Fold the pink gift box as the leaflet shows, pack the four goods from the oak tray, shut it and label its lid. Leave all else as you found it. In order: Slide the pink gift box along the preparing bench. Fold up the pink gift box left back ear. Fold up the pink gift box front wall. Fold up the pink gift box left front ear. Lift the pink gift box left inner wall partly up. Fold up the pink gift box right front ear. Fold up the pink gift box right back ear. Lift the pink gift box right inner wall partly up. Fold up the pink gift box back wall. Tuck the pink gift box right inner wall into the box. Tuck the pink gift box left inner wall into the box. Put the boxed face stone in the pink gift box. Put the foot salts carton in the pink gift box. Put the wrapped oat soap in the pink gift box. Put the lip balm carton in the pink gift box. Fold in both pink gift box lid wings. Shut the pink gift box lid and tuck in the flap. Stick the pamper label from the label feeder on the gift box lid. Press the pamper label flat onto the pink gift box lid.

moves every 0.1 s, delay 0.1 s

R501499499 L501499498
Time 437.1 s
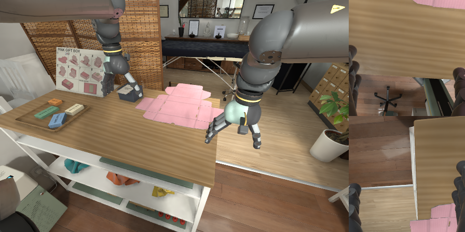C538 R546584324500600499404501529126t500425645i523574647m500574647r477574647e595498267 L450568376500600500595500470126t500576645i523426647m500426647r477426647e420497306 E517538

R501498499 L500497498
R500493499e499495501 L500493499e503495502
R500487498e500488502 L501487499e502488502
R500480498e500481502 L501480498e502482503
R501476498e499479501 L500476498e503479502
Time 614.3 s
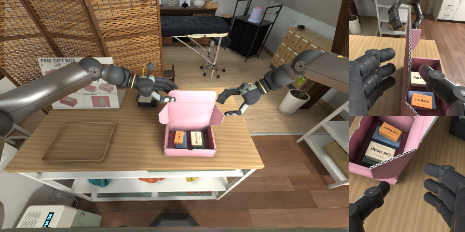C549 R557611359429571502473471592047t500467645i523532647m500531647r477531646e630546283 L500594361593538496496498400029t500524644i523476646m500477646r477478646e385565299 E500549

Lt500491497i500505499m500505499r500505499
Lt500499500i500501500m500501500r500501500
Lt500502500m500499500r500498500
Lt500502502i500500501m500500501r500500501
L500499498501500500500t500497501i500504500m500504500r500504500
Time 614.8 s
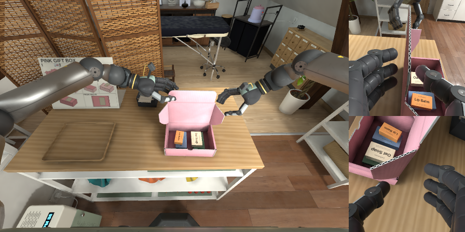C549 R557611359429571502473471592047t500467645i523532647m500531647r477531646e630546283 L500594361593538496496498400026t500522644i523478646m500479646r477479646e386565300 E500549

L499499498502500500500t500492501i500507500m500508500r500508500
L499499497505500499500t500496500m500505500r500505500
L499499496507500499500t500495500m500504500r500505500
L499500494511500500500t500495500i500504500m500504500r500504500
L499500493515500500500t500499500i500499500m500499500r500501500e491499493
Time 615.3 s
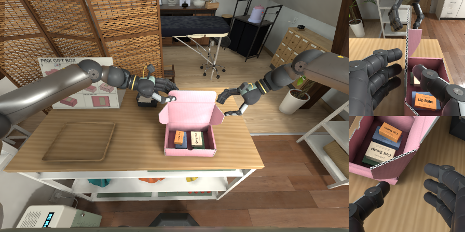C549 R557611359429571502473471592047t500467645i523532647m500531647r477531646e630546283 L500594360593537499496507400013t500517645i523485646m500486646r477486647e384565298 E500549

L499501491521500499500t500492497i500504499m500504499r500504499e488501490
L499502489526500499500t500484493i500509497m500509497r500509497e486503486
L499503488530500499500t500477488i500514495m500514495r500513495
L499505488534500499500t500484491i500511496m500509496r500509496
L499508488536500499500t500488495i500512496m500506498r500504499
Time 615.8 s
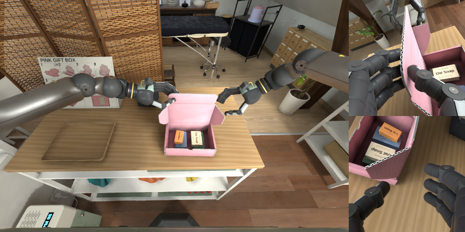C549 R557610359429571502473471592047t500467645i523532647m500531647r477531646e630546283 L500595356593532516497551414000t500508642i523486646m500492645r477497643e377566291 E500549

L499510489537501499500t500491496i500510497m500504499r500499501
L499513491537501499500t500493497r500497502
L499516493538500499500t500495498i500510497m500504499
L500518494538500499500t500497499i500509497m500503499e500518492
L500517496537500499500t500499500m500503499r500498500
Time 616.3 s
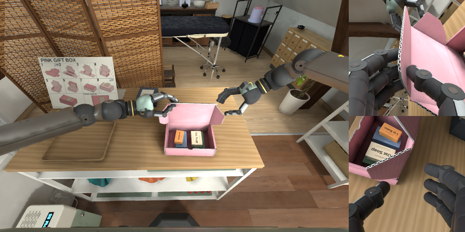C549 R557610360429571502473471592047t500467645i523532647m500531647r477531646e630546283 L499599351594512532499594466000t500507642i523484647m500490646r477495645e372574282 E500549

L500516499535500500500t500501501i500507498m500502499
L500516500534500500500t500502501i500506498r500498500
L500514500529500499500t500503501m500502499
L500512501524500499500r500498501
L500507501514500500500t500501500i500504499m500501500
